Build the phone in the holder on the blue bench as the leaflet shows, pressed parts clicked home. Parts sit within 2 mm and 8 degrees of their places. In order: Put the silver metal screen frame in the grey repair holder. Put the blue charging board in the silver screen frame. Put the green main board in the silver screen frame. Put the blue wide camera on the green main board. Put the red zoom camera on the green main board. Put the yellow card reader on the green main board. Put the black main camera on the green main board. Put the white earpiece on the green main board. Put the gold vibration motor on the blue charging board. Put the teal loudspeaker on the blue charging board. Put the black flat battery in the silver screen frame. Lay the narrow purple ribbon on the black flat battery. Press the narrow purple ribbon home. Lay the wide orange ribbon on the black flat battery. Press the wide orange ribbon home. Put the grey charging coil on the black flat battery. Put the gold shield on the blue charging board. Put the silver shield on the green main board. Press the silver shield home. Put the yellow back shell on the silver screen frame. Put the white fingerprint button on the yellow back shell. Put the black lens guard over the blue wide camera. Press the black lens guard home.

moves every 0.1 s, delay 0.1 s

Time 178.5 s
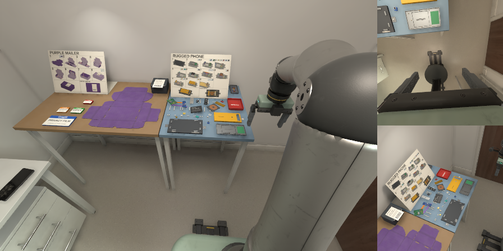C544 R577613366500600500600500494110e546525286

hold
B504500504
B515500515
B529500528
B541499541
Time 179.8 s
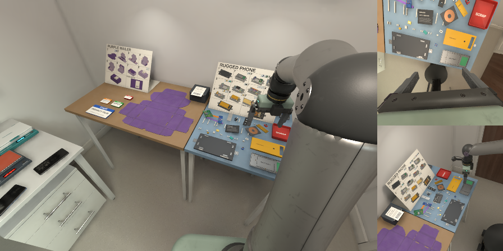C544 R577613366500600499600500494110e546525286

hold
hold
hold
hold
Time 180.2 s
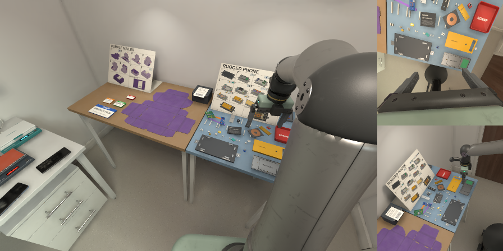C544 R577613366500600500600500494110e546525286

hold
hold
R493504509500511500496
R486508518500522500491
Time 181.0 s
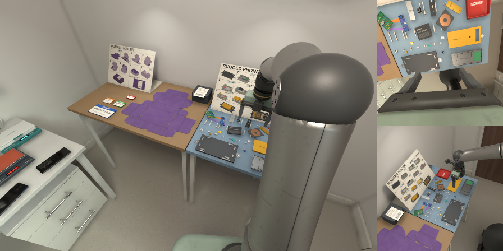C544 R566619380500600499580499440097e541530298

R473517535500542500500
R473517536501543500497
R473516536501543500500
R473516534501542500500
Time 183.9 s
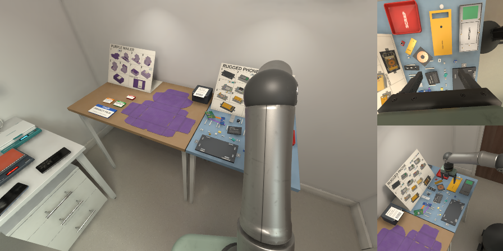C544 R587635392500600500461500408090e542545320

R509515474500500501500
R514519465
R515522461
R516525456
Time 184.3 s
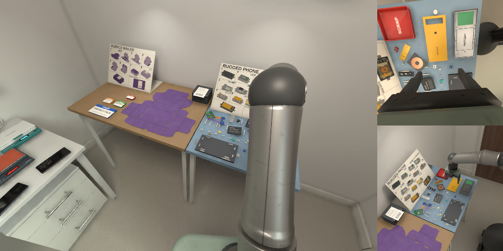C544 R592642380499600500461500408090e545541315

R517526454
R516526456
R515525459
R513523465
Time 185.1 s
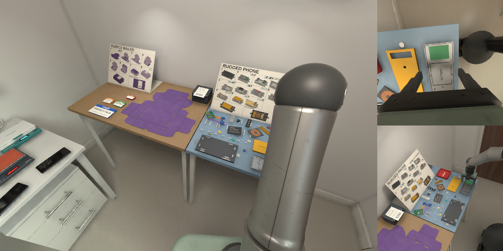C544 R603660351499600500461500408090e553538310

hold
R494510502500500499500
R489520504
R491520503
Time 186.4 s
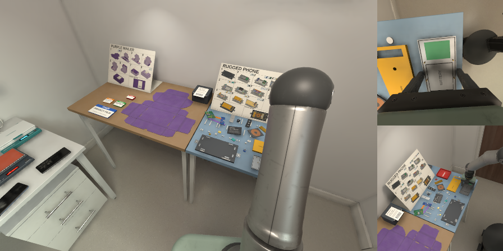C544 R600670352500600500461500408081e554542315

hold
R500498500
R500495500
R500493500
R500491500
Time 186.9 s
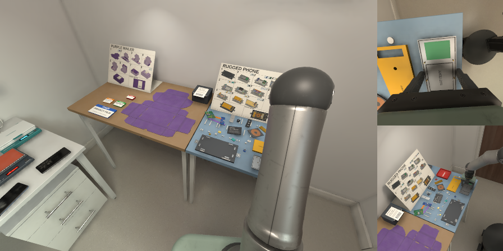C544 R600668352500600500461500408081e553541314

R500490500
R500490500
R500492500
hold
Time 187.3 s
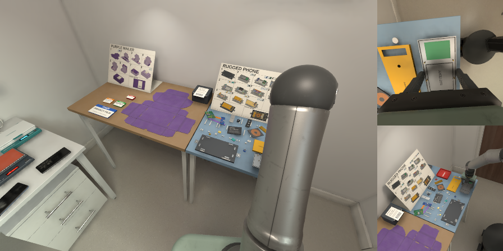C544 R600665352500600500461500408081e552540312

hold
hold
R489495506
R477490512
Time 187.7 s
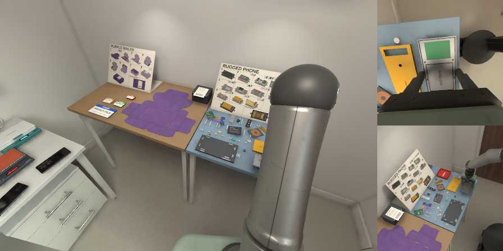C544 R599664352500600500461500408081e550539311

R469490515
R463494518
R457496522
R454497523
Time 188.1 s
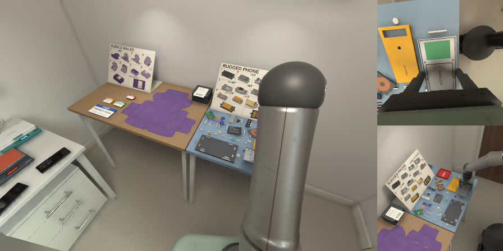C544 R584660360500600500461500408081e541538310

R452499524
R451501525
R451503524
R453504523
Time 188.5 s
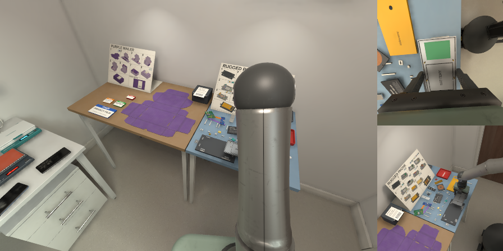C544 R562660370500600500461500408081e530540312

R457505522501500501500
R461508520
R469512515
R477514511
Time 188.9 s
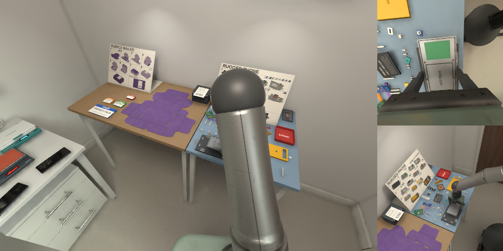C544 R545662379500600500461500408081e523543315

R488509506
hold
hold
hold
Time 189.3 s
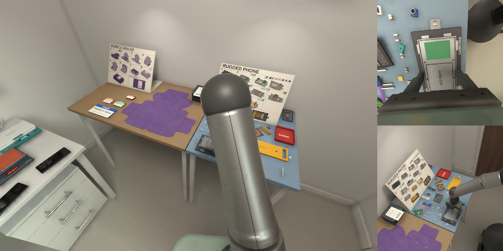C544 R539666382500600501461500408081e520546317

R500502500
R501504501500499500500
R501504501
R501504500500499500500
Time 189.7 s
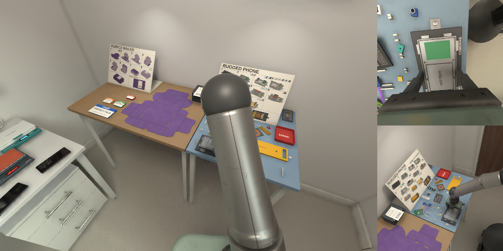C544 R539667382500600501461500408081e520547318

R499503499500501500500
R497502499500502500500
R499501498
R501500498500499500500
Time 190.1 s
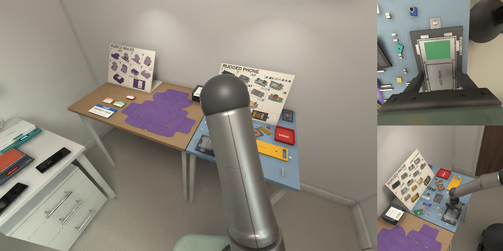C544 R539668382500600501461501408081e520547318

R500500500
R499501502499501500500
R500504502
R501507500500500500500
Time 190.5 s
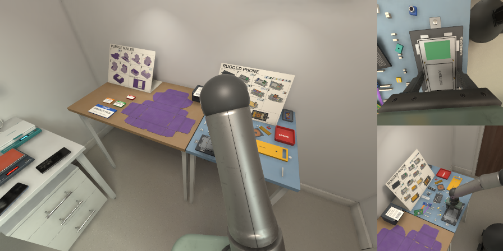C544 R539669382500600500461500408081e520548319

R500511500
R500514499
R500514500
R500513500
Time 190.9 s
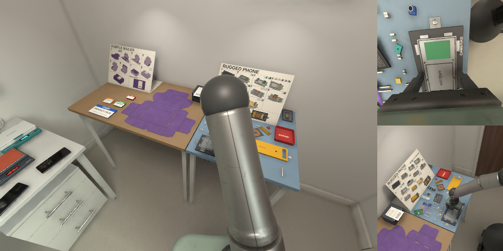C544 R539669382500600500461500408082e520548320

R500508500
R500502500
R500500500
R500498500
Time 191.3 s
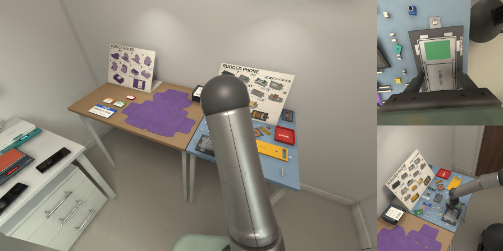C544 R539669382500600500461500408081e520548319

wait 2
R500499500
R500500500500499500510
R500501500500499500506
R500500500
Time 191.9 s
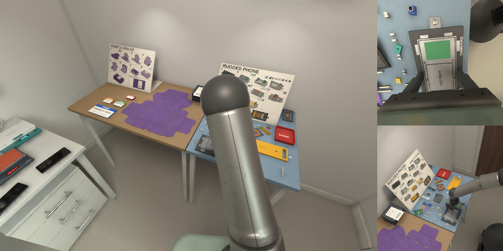C544 R539669382499600500461500408091e520548319

R500496500
R500492500
R500489500
R501486504500500500479
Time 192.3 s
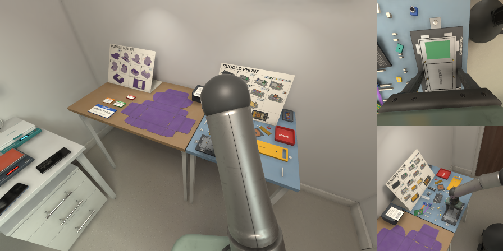C544 R539667382500600500461500408087e520547318

R510485525500499500500
R519486546499497500479
R523491555499496500500
R522495556499496500479
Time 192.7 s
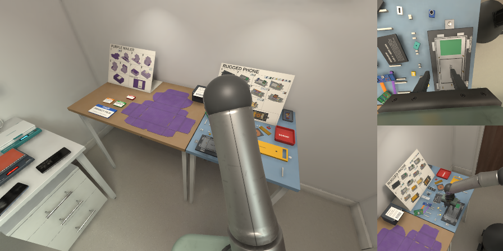C544 R543661392500600500463500407045e522550322

R521498553499496500500
R520500550499497500493
R518501545500497500500
R516502541500497500500
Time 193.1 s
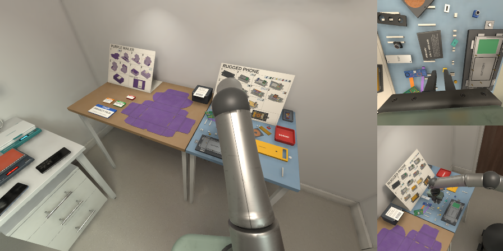C544 R553659419500600497469497405017e533572340

R514503536500498500500
R511504529500498501500
R506503516
R502501505
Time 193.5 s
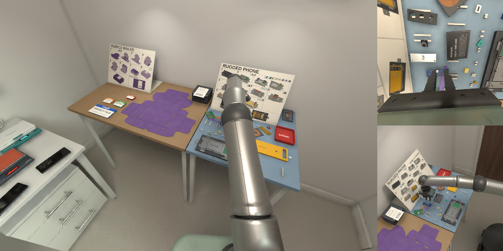C544 R559661433499600496473496404017e543591347

hold
hold
R493509502503499499500
R488517502504499499500
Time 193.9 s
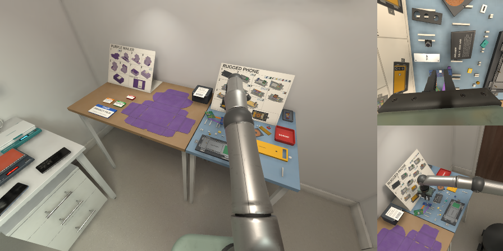C544 R559661434500600497473497404017e541590347

R491518501
R498515501501500500500
R500510500
R499506500
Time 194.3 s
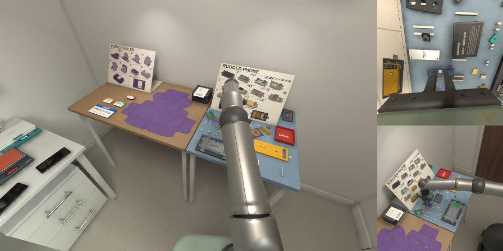C544 R556668434500600500474500404017e539590347

R500503500
hold
hold
hold
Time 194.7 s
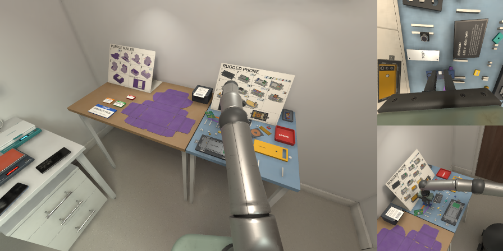C544 R556669434500600500474500404017e539591347

hold
R500500500500500500489
hold
hold
R500500500500500500497
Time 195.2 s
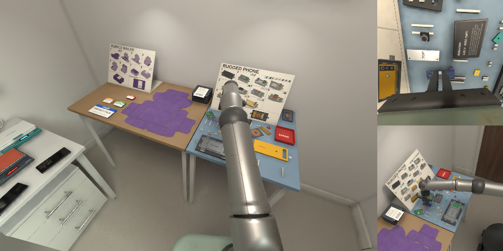C544 R556669434500600500474500404008e539590347

R500498500
R500496500500500500497
R500493500
R500491500
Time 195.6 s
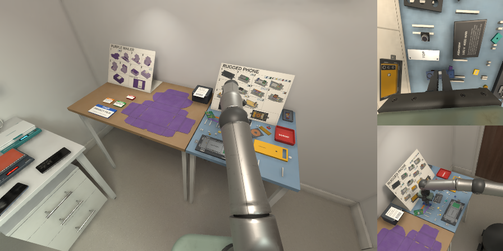C544 R556668434500600500474500404008e539590347

R500490500
R500490500
R500492500
hold
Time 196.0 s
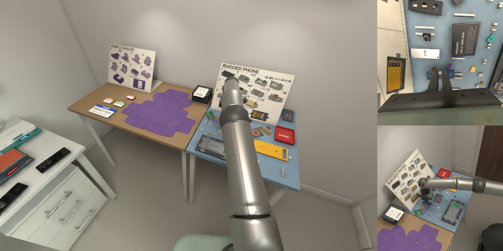C544 R556664434500600500474500404008e539588347

hold
hold
hold
R497496495500491500500
R493492490500482500500
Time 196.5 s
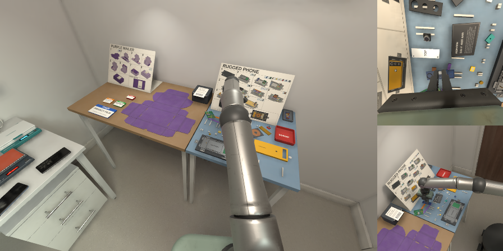C544 R556663434500600500476500403008e539588346

R490492487500476500500
R488496486500471500500
R487497484500467500500
R485496481500465500500
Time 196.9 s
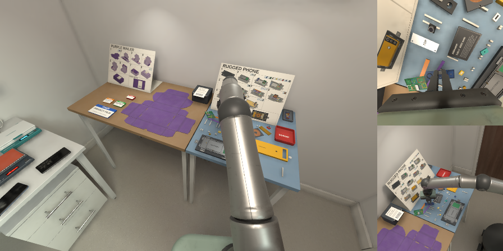C544 R551661428500600501516501401008e536578343

R485497480500462499500e491475487
R484498479499460499500
R483499479499459500500
R484499478500457500500
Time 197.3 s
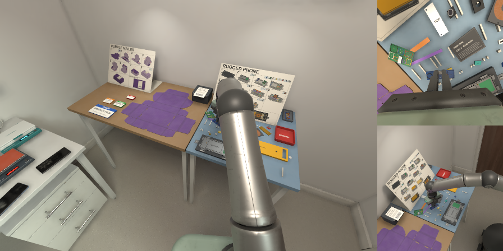C544 R544660418500600500569500428008e533567337

R483499477500456500500
R482499477500456500500
R483500478500457499500
R483501478500457499500
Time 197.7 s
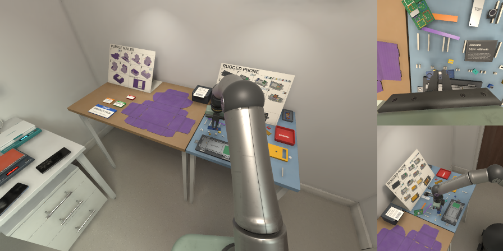C544 R536659408500600501599500487008e534557330

R483502478499458500500
R484502479499460500500
R484503481500461500500
R485503481500463500500
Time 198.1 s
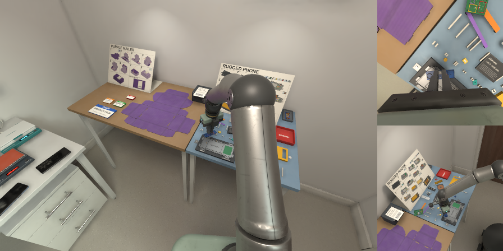C544 R529660399500600501587499550008e536551325

R488504482500467500500
R488505485500471500500
R490508487500475500500
R492509489500480500500
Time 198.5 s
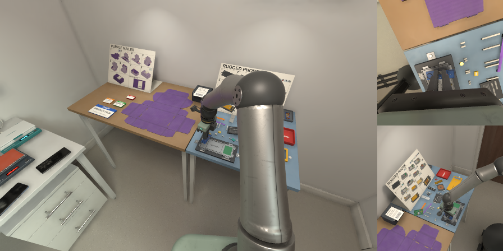C544 R523662391500600501553499585008e538547322

R495506494500489500500
hold
hold
hold
R500501500
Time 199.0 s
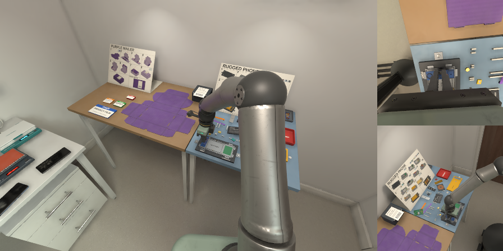C544 R522665389500600501540499592008e539547322

R500502501500499501500
R501503501500497501500
R502503501500497500500
R500502500500502500500
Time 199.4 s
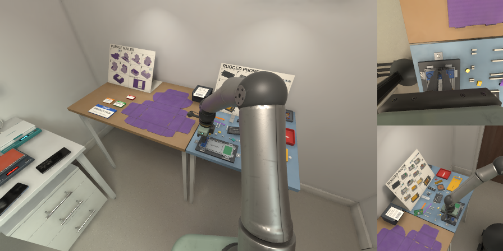C544 R522666389499600501537499593008e539548322

R498502499500506500500
R499502498500502500500
R500501498500497500500
R500501500500498500500
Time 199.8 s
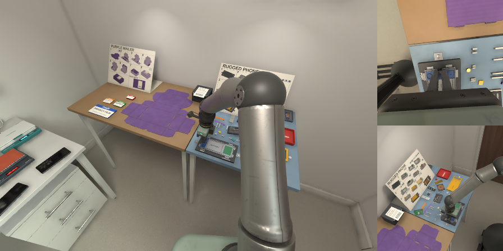C544 R522666389499600501540499592008e539548322

R499501502499502500500
R499501502
R500502500500499500500
R500504500
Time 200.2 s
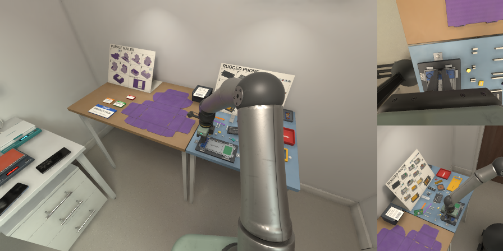C544 R522667389500600500540500592008e539548323

R500506500
hold
hold
R500496500
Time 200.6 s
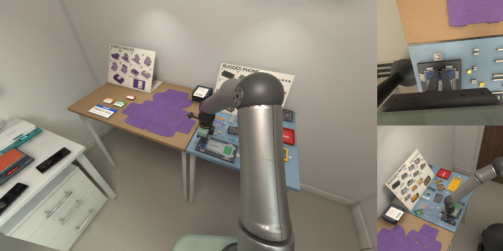C544 R522668389499600501540500592008e539549323

R500490500
R500491500
R500496500
hold
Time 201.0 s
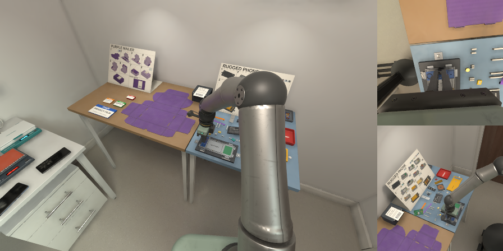C544 R522665389499600501540500592008e539547322

hold
R500500500501501500500
R500501500501500500500
R501502500500498500500
R502504500500497500500
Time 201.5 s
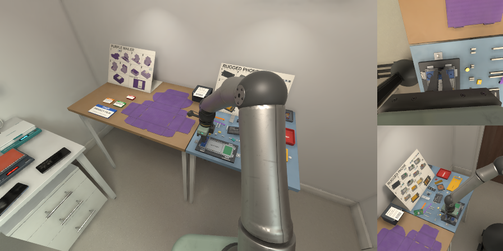C544 R522665389499600501539499592008e539547322

R500503500500502500500
R497501499500506500500
R498501498500502500500
R501501498500496500500
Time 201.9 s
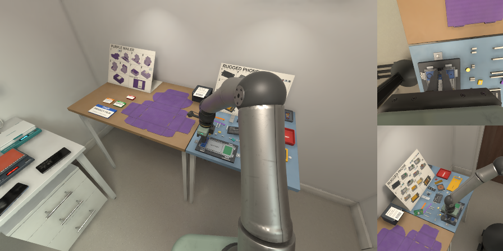C544 R522666389500600502542499591008e539547322

R500501500500498501500
R499501503500503501500
R499502502500502500500
R500503500500499500500
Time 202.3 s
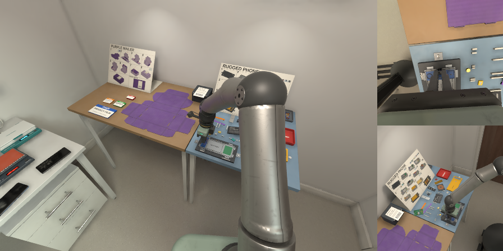C544 R522666389499600502542499591008e539548322

R500505499
R500505500500499500500
R500503500
hold
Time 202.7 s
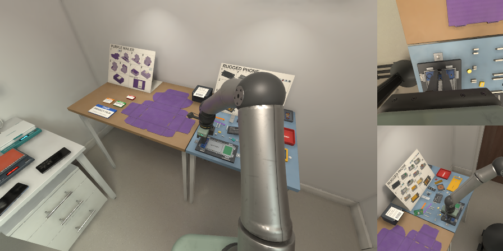C544 R522668389499600502540499592008e539549323

hold
R500502500500500500506
hold
hold
hold
